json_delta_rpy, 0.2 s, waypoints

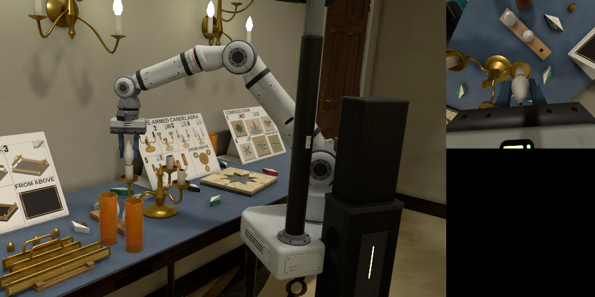R 377 529 995, 1 0 -100, 27 96 0, 33. Base. Camera -933 681 1333, 91 -34 -23, -34 -94 4

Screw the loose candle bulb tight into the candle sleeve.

{"arm": {"position": {"x": -2.7, "y": 1.0, "z": -0.3}, "rotation": {"roll": 0.9, "pitch": 0.7, "yaw": -27.5}, "grip": 0.27}, "base": {"forward": 0.3, "left": 0.0, "turn_left": 0.0}}
